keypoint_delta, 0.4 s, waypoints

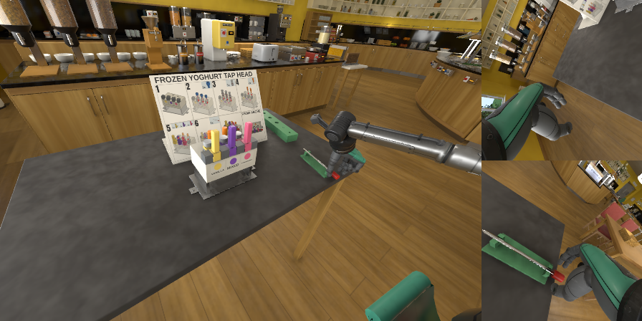R 358 399 482, 0 100 0, 92 0 38, 41, tips 15 19 124, 24 74 125, 6 75 125, -10 40 66, -21 39 60. L -471 216 48, -26 96 -1, 11 2 -99, 38, tips 15 -20 124, 24 -73 125, 6 -73 126, -10 -40 66, -21 -39 59. Base. Head -26 30. Camera 433, 4 61 79, 100 -7 0

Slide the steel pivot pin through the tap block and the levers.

R500507500513501505487501495t499506500i500492500m500491500r500500500l500500500 L500500500t500501500i500500500m500500500r500500500l500500499 B500500500
